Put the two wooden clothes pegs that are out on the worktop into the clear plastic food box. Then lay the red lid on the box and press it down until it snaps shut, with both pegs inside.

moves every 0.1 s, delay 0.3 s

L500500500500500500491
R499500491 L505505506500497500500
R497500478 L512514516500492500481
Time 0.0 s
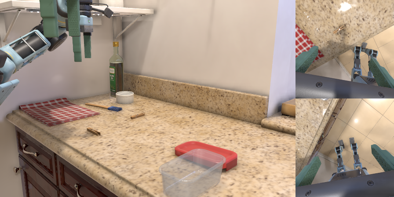C514 R469501374500600500497500400110e436474310 L454521473500600501497501400110e411502526

R497500471 L519522525500488500500
R497500473 L524526531500485500488
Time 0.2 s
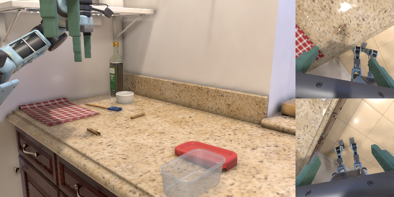C514 R469501372500600500497500400110e435474308 L455522474501600501498501400101e411503527

R498500482 L526529535500483500500
R499500492 L527530536500482500488
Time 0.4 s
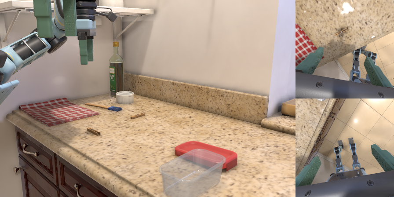C514 R468501366500600500497500400110e434475303 L459526479500600501507501400089e410506528

L527530536500483500500
L527530536500483500489
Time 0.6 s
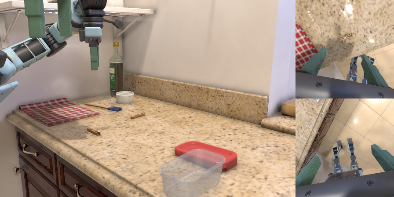C514 R468501362500600500497500400110e433476299 L464532487500600501519501402076e409510530

L526530534500483499500
L527530534500483499492
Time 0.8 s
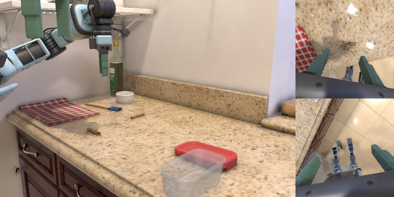C514 R468501361500600500497500400110e433476299 L470539495499600500532500405064e409513531

L527531534500483499500
L526531534500484500496
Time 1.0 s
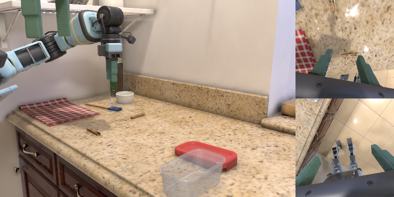C514 R468501361500600500497500400110e433476299 L476545502499600500543500410053e409516531

L525531532500484500500
L524530529500485499500
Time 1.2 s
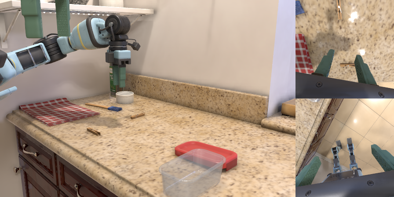C514 R468501361500600500497500400110e433476299 L481552510500600500554500416045e410518531

L520527524501488499500e509502496
L515521519501491499500e510499496
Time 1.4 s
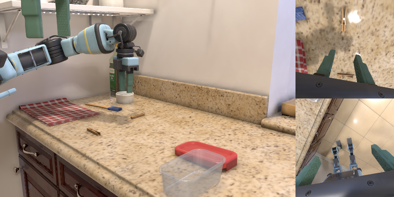C514 R468501361500600500497500400110e433476299 L486559517499600500564500423041e412519530

L510512511500494499500
L504505504
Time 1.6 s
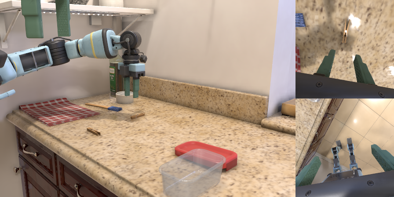C514 R468501361500600500497500400110e433476299 L490565523499600500571500429041e414519530

hold
hold
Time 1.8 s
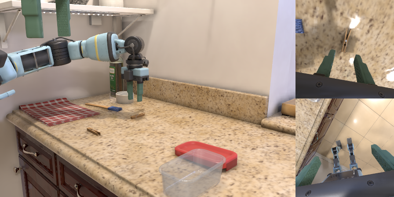C514 R468501361500600500497500400110e433476299 L493568525500600500574500433041e416519529

hold
L501502500
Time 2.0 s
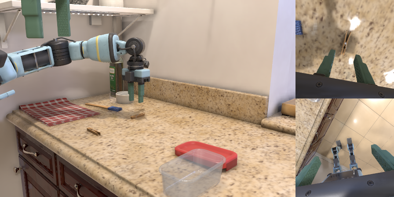C514 R468501361500600500497500400110e433476299 L493568526500600500574500433041e416519529

L501513500500501500500
L502525501500502500500
L502530502500502500500
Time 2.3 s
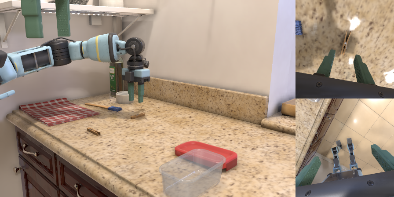C514 R468501361500600500497500400110e433476299 L493568526500600500574500433041e416519529

L502528502
L502522502
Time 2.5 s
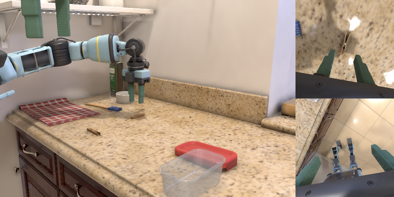C514 R468501361500600500497500400110e433476299 L493572526500600500574500432041e416521529

L501515502
L501508501
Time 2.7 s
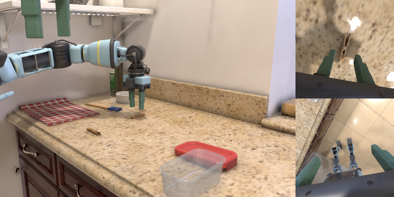C514 R468501361500600500497500400110e433476299 L494578526500600500573500431041e417523529

hold
hold
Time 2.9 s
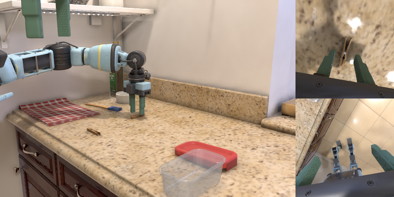C514 R468501361500600500497500400110e433476299 L494583526500600500573500431041e417524529

hold
L500500500500501500460
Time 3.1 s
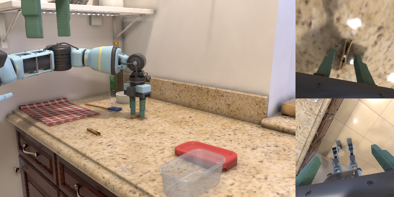C514 R468501361500600500497500400110e433476299 L494584527500600500573500431041e417524529

hold
L500500500500500500500
hold
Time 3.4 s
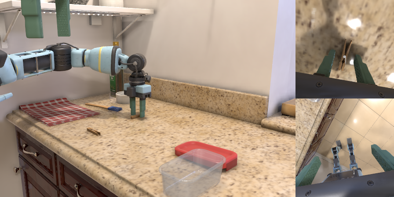C514 R468501361500600500497500400110e433476299 L494584527500600500572500431041e417524529

hold
hold
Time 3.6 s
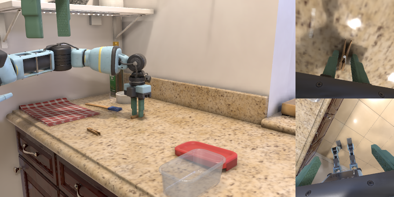C514 R468501361500600500497500400110e433476299 L494584527500600500572500431013e417524529

L500492498
L501477494
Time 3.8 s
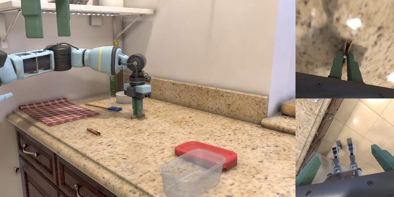C514 R468501361500600500497500400110e433476299 L494584527500600500572500431011e417524529

L502463489
L502455484
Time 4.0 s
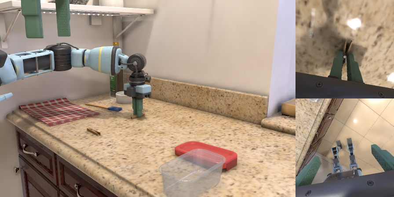C514 R468501361500600500497500400110e433476299 L494583526500600500572500431011e417524529

L503454477e506483494
L506459468501500500500e511481491
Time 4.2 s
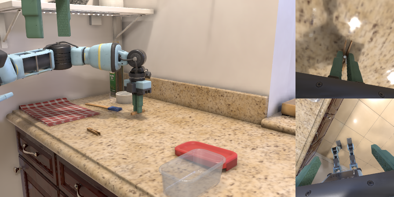C514 R468501361500600500497500400110e433476299 L495575524500600500572500431011e417522528

L507472459502500499500e513484490
L508484452
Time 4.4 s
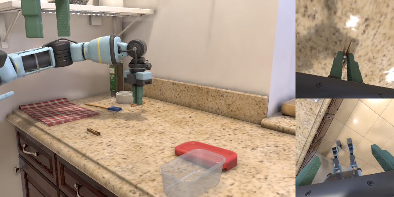C514 R468501361500600500497500400110e433476299 L495565520501600500572500431011e419518527

L508493449501501499500
L509498447502501498500
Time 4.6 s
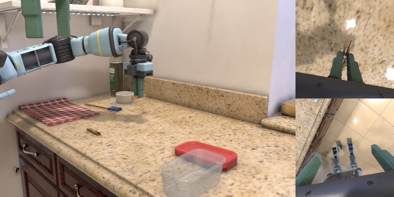C514 R468501361500600500497500400110e433476299 L497558511501600502573500431011e421515525

L510500446502500498500
L510500447501500498500e521490481
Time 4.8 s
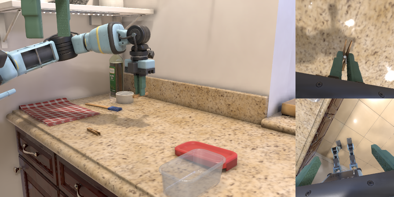C514 R468501361500600500497500400110e433476299 L499557500502600503572500431011e425513523

L509500448501500498500
L509499447502500498500
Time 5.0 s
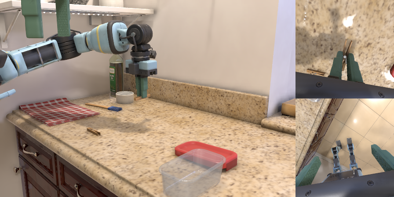C514 R468501361500600500497500400110e433476299 L501557489504600505572500431011e430511519

L509500447502500498500
L509500448
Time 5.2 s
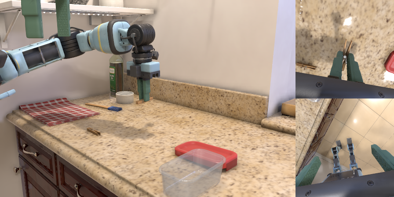C514 R468501361500600500497500400110e433476299 L503556477505600506572500431011e435509514

L509500448501500498500e524492467
L509500448502500498500e523490463
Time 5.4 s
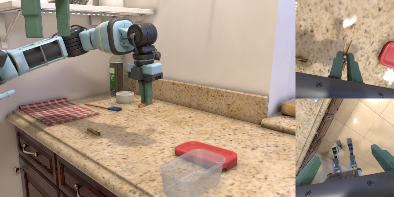C514 R468501361500600500497500400110e433476299 L505556466507599507572500431011e440508508

L509499447502501498500e521490461
L509500447502501498500e521494458
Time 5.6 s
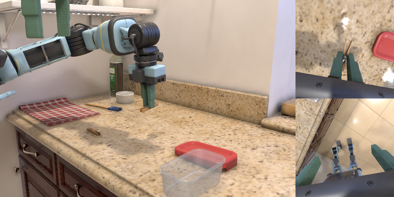C514 R468501361500600500497500400110e433476299 L507557455508599508572500431011e445506501

L509500448502500498500
L509500448502500498500
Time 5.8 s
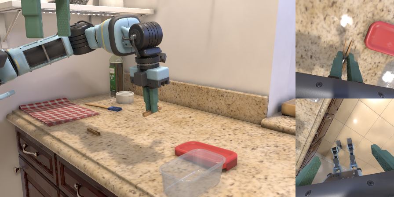C514 R468501361500600500497500400110e433476299 L509556443509599510572500430011e450504493

L510499447501500498500
L509500447501500498500
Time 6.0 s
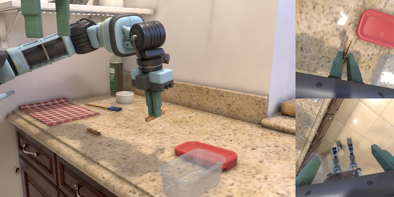C514 R468501361500600500497500400110e433476299 L511556432511599512572501430011e455503483

L509500447502500498500
L509500448502501498500
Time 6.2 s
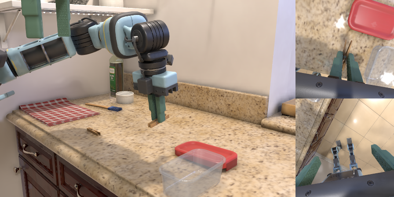C514 R468501361500600500497500400110e433476299 L514556420512598513572501430011e458503473

L509500449502501498500
L508500451501500497500
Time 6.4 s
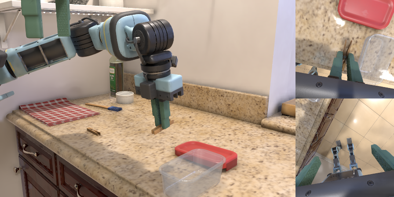C514 R468501361500600500497500400110e433476299 L516556409513598514572501431011e460504461

L507500458501500498500
L506500468501500498500
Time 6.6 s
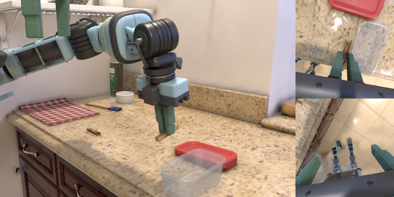C514 R468501361500600500497500400110e433476299 L518556398514598516571501430011e461505449

L504500480
L502500491
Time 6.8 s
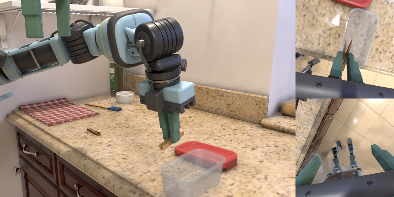C514 R468501361500600500497500400110e433476299 L519556388516597517572500430011e460507437

hold
hold
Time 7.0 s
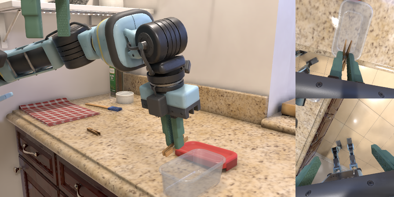C514 R468501361500600500497500400110e433476299 L520556383517597517572500430011e459508430

hold
hold
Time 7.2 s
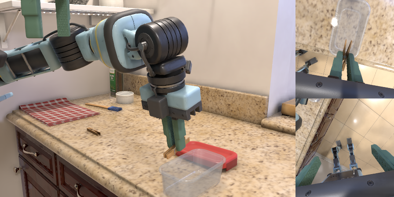C514 R468501361500600500497500400110e433476299 L520556383517597517572500430011e458509430

L508505509501501499500
L517512519503501498500
L524518527503500497500
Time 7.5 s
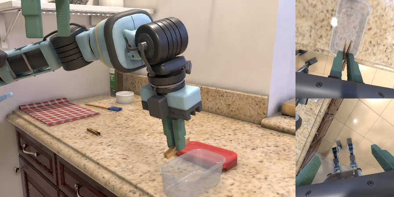C514 R468501361500600500497500400110e433476299 L520556383517597517572500430011e458509430

L526522529504501496500
L523527526504501496500
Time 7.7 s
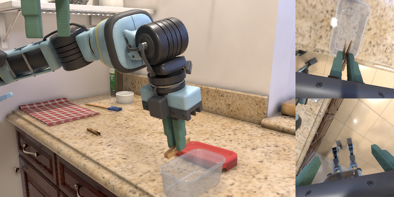C514 R468501361500600500497500400110e433476299 L523557385518597518571500430011e459510431

L517532520504501496500
L511530512503500497500
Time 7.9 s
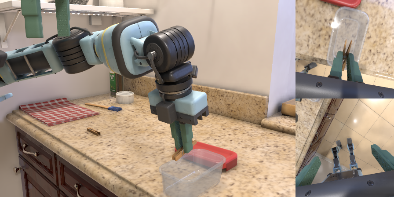C514 R468501361500600500497500400110e433476299 L528561391520596521571500430011e461513433

L506526506502500497500
L502519502
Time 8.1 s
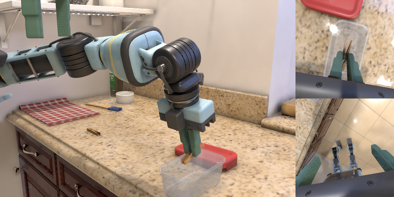C514 R468501361500600500497500400110e433476299 L532568397523594523570500429011e462516435

L501513501501500499512
L500507500
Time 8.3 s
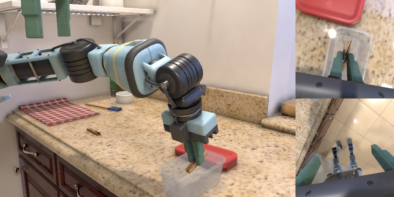C514 R468501361500600500497500400110e433476299 L534574399525593525570500429011e462519435

hold
hold
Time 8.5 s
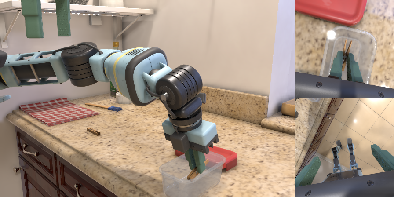C514 R468501361500600500497500400110e433476299 L535578399526593526570500429011e462521436

hold
hold
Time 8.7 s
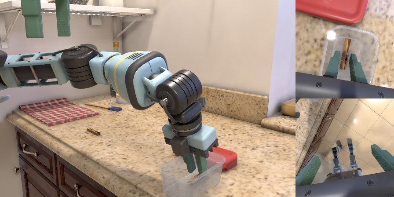C514 R468501361500600500497500400110e433476299 L535579399526593527570500429023e462521435

L499485499
L497469498
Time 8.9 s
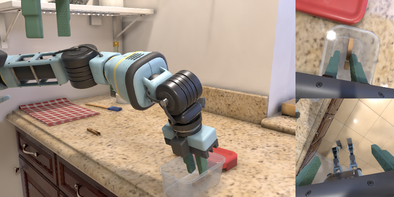C514 R468501361500600500497500400110e433476299 L535579399526593526570500429023e462521435

L491458503499497500500
Re500500500 L484458510499493501500e497469517
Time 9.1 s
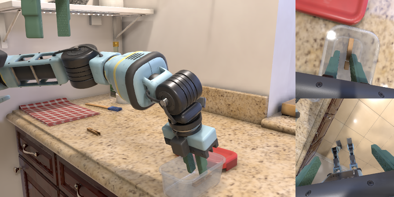C514 R468501361500600500497500400110e433476299 L535577399526593526570500429023e462520435

L475469523498487503500
L467484534497482504517
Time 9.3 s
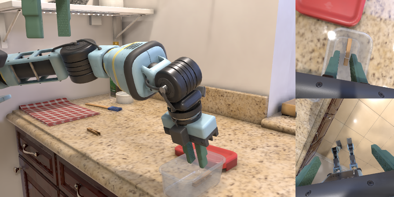C514 R468501361500600500497500400110e433476299 L533568399526593526571500430023e462515437

L464494540496479503500
L463498542496478503500
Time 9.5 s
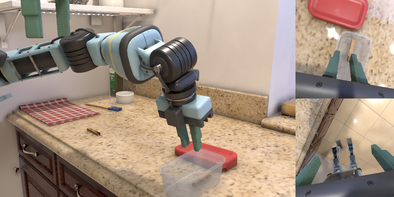C514 R468501361500600500497500400110e433476299 L528561403522594527577500436023e461508443

L463500540495479503500
L464500540495479503500
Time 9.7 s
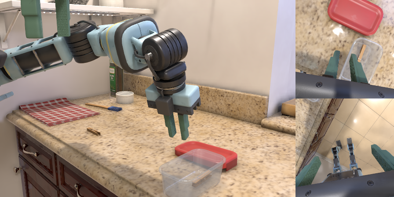C514 R468501361500600500497500400110e433476299 L520559412517595527586500449037e461504455

L464501541495479503500e484494552
L464503541495478502500
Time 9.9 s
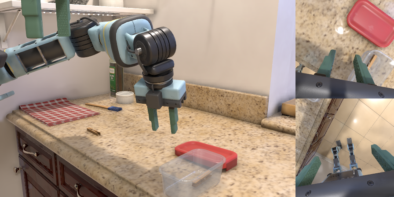C514 R468501361500600500497500400110e433476299 L512559421511596526593499463040e459502467

L464504540495478501500
L464504540495479501500
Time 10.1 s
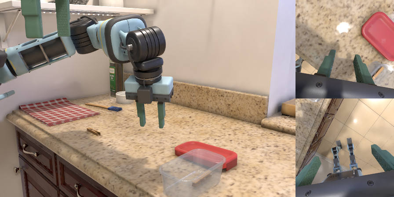C514 R468501361500600500497500400110e433476299 L504559429506597523597499478040e455501479

L465505540495479501500
L465506540495478501500
